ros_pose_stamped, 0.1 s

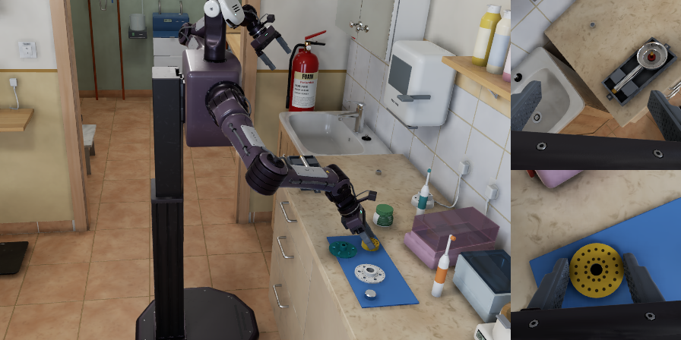R 528 -383 31, 57 -20 -80, -33 -94 0, 55. L 337 270 448, 64 -22 -73, -64 -68 -36, 110. Base. Camera -139 -1762 997, 17 88 -45, 98 -17 5
right_pose: {position: {x: 0.5278, y: -0.3831, z: 0.0305}, orientation: {x: 0.935, y: -0.158, z: 0.314, w: 0.053}}
right_gripper: {position: 0.0548}
left_pose: {position: {x: 0.3374, y: 0.2700, z: 0.4479}, orientation: {x: -0.842, y: 0.396, z: -0.363, w: 0.041}}
left_gripper: {position: 0.1100}
base: {forward: 0.0000, left: 0.0000, turn_left: 0.000}

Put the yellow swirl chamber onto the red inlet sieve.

right_pose: {position: {x: 0.5277, y: -0.3812, z: 0.0516}, orientation: {x: 0.935, y: -0.158, z: 0.314, w: 0.054}}
right_gripper: {position: 0.0453}
left_pose: {position: {x: 0.3375, y: 0.2700, z: 0.4479}, orientation: {x: -0.842, y: 0.396, z: -0.363, w: 0.042}}
